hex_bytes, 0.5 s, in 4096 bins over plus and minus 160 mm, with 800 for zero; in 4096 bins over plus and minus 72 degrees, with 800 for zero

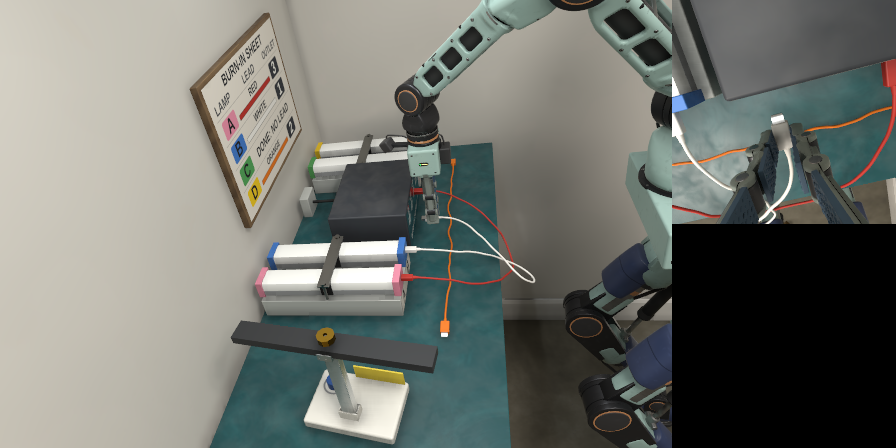R 69 695 951, 0 100 0, 19 0 98, 16. Base. Camera 1566, -12 58 81, 98 21 0

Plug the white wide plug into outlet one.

82C8068248067FF811FFF800800800
